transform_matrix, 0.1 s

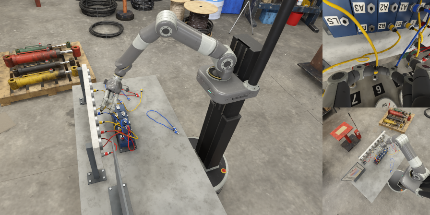R 715 -190 1007, 52 26 -81, 7 94 35, 7, tips 0 -17 158, 30 90 178, 0 14 162, -30 90 178. Base. Camera 836 868 1989, -32 -65 -69, -93 37 8
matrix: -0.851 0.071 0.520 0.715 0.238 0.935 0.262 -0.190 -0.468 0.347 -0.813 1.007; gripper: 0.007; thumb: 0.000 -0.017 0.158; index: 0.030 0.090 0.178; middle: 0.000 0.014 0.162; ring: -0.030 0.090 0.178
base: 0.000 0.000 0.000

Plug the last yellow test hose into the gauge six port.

gripper: 0.000; thumb: 0.000 -0.006 0.150; index: 0.030 0.093 0.177; middle: 0.000 -0.001 0.154; ring: -0.030 0.093 0.177
